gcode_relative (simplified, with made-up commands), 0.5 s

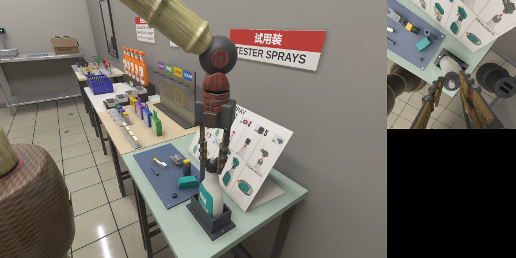R 582 -325 210, 0 0 -100, 60 -80 0, 36. Camera 297 -689 548, 47 76 -46, 85 -53 0

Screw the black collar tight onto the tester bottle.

G91 G1 X0.1 Y0.5 Z0.8 A0.0 B0.0 C0.0 S49.9
